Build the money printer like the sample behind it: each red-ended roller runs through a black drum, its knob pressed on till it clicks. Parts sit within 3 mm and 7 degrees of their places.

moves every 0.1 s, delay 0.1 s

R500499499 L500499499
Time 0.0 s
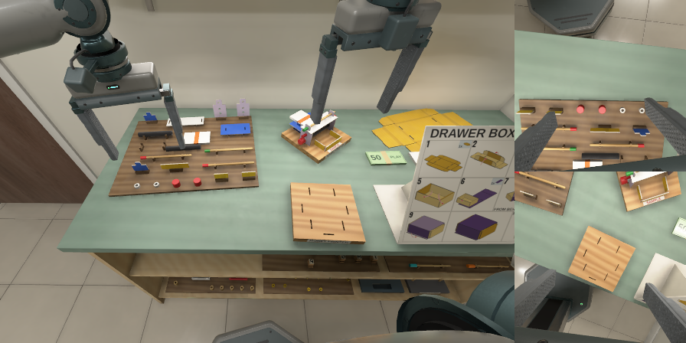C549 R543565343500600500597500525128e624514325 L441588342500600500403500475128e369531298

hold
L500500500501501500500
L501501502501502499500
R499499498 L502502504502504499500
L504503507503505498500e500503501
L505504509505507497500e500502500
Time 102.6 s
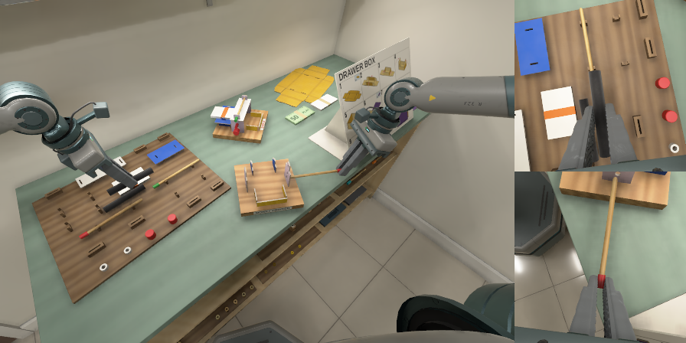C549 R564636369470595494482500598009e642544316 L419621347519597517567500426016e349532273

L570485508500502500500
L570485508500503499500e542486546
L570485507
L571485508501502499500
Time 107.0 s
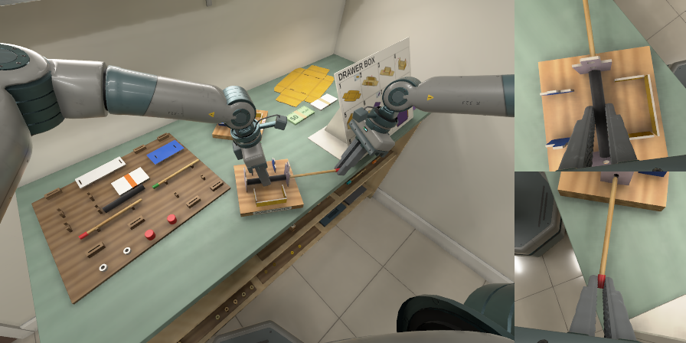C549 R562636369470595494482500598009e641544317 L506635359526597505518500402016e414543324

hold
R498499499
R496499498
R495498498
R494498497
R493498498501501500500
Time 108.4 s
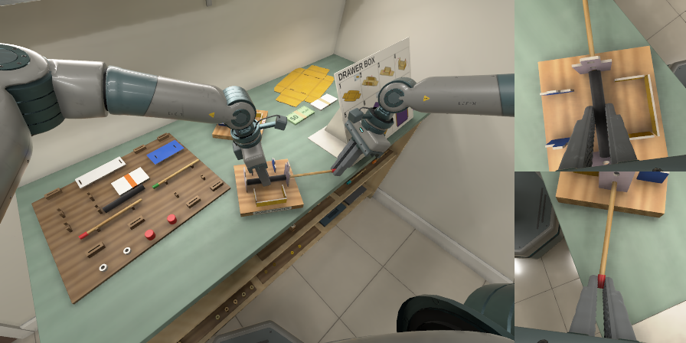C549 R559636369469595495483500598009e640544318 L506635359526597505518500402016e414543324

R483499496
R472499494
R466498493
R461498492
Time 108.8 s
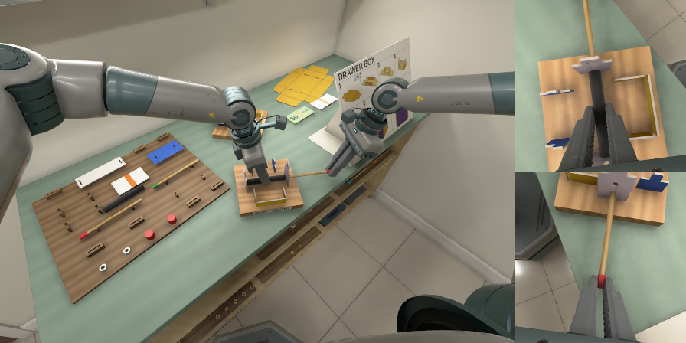C549 R554637368470595495483500598009e638543320 L506635359526597505518500402016e414543324

R460498492
R459499492e474494525
R460499492
R465499493
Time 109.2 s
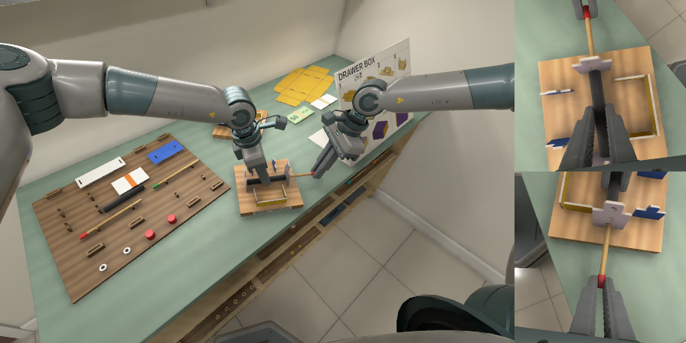C549 R542636365470595495483500598009e631542327 L506635359526597505518500402016e414543324

R472499494
R480499495
R486499496
R488498497
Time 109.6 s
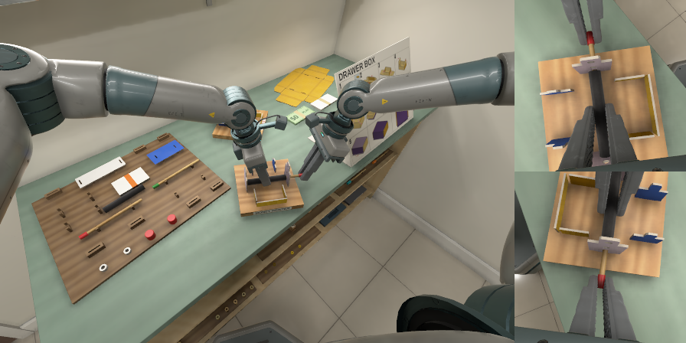C549 R533637364470595495483500598009e625540332 L506635359526597505518500402016e414543324

R488498497
R487498497
R486499496
R485499496
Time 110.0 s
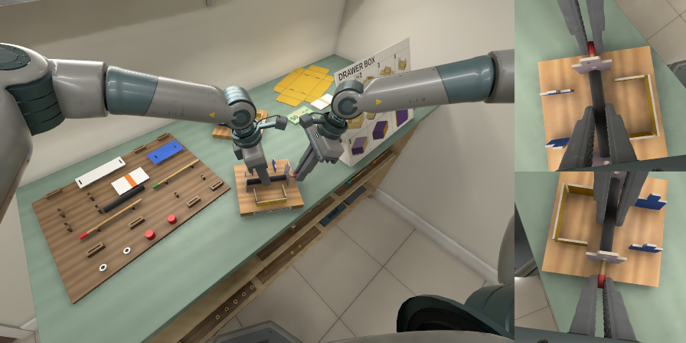C549 R529636363469595495483500599009e623540334 L506635359526597505518500402016e414543324

R486499497
R490499497
hold
hold
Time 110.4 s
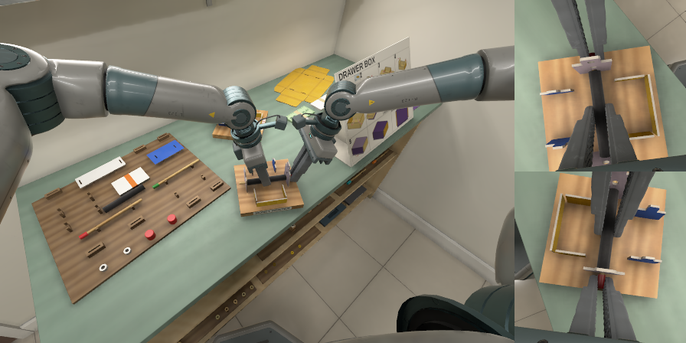C549 R526636362469595495483500598009e620540337 L506635359526597505518500402016e414543324

hold
hold
hold
R499499499500500500510 L499499499500500500510
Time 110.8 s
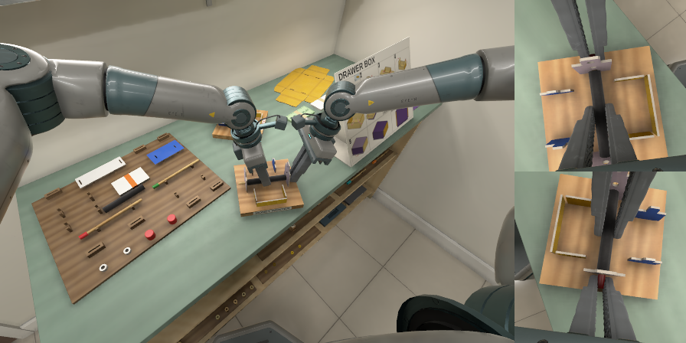C549 R525636362469595495483500598009e619540337 L506635359526597505518500402016e414543324

R500499499500500500509 L499499499500500500509
hold
hold
L500495499
R499499499 L500488499
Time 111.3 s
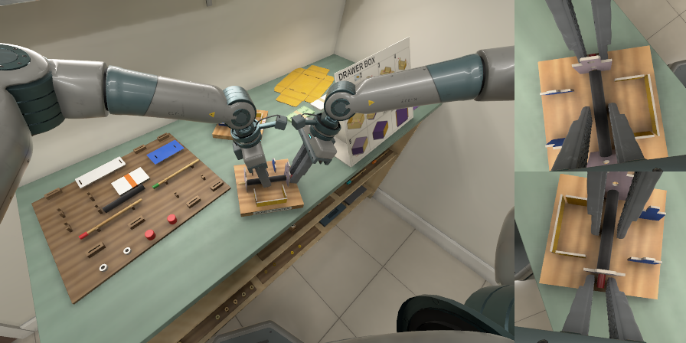C549 R525636362469595495483500598018e619540337 L506635359526597505518500402025e414543324

R500499499500500499500 L500477499
R501499499501500496500 L499466499
R504499499502500492500 L498458498
R506498500502500487500e477484513 L495454496500500499500e492473494
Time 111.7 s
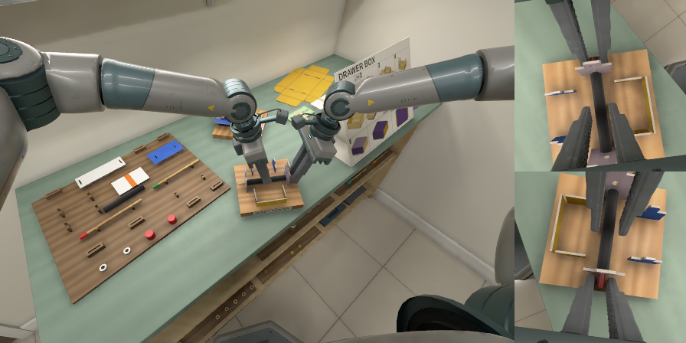C549 R526637362470595495483500598018e619540337 L506630359526597505518500402025e414539324

R509498501503500483500 L486457491500500497500
R510497501503500481500 L471466482501499495500
R510497501504500482500 L457476473501499492500
R508497501503500485500 L446486467502499491500
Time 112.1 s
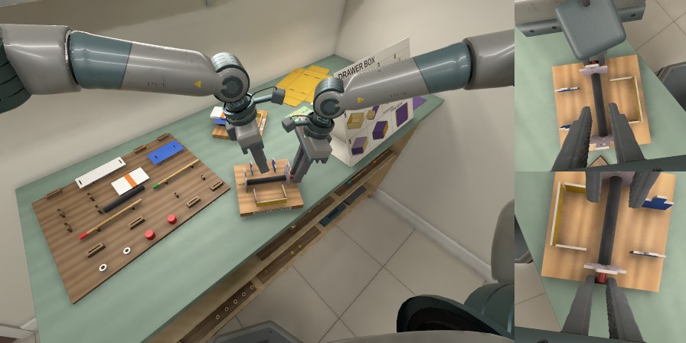C549 R528637363485599497483500598018e611534341 L502617357528596505518500402025e407531321

R505498500502500489500 L442493464502499490507
L440500462502499490500e422512456
L440505462501498490500e422518450
R501499499 L440509462501498490500e424522444
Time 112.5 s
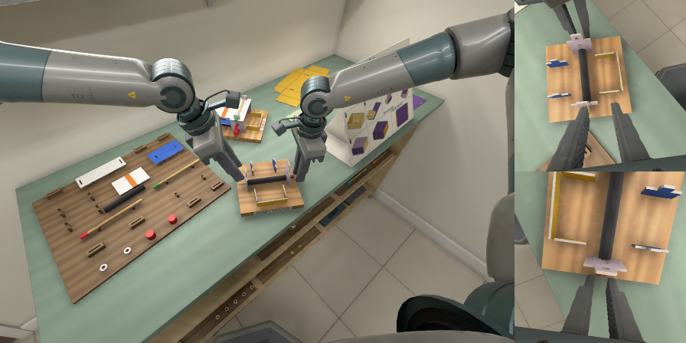C549 R531636363499600500483500598018e605531344 L486614347538592508520501402032e384532309

R500499499500500500482 L441512462501498489500e427527438
L441514462502499490500e432529433
L441515462502499490500e438530428
R500499499 L441515463502499490500e444529423
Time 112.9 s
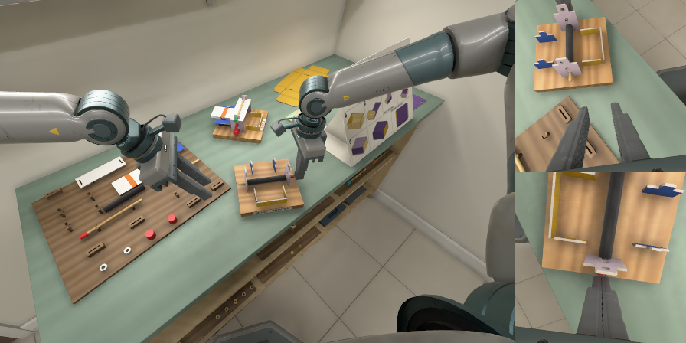C549 R531636363500600500483500598000e605531344 L467617335548587511522500402032e360539290

L441515464502499490500e449530417
Re497499501 L441515464502498490500e456527414
L441515463502498490500e463524411
L441515463502498490500
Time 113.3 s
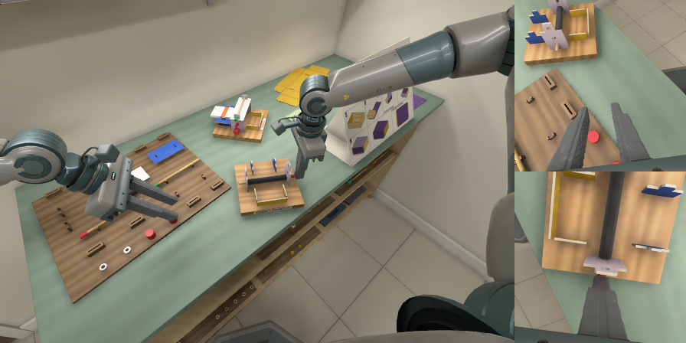C549 R531635364500600500483500599000e605530344 L448621324557581514523501403032e343547264

L443515464502499491500
L447514467502499491500
L457513474502499493500
L471515482
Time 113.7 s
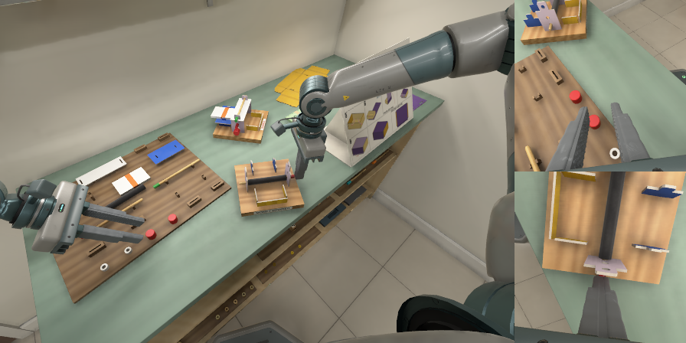C549 R531636364500600500483500598000e605530345 L429627313565574517525500403032e335555236

L484514490501500498500
hold
L498505498
hold
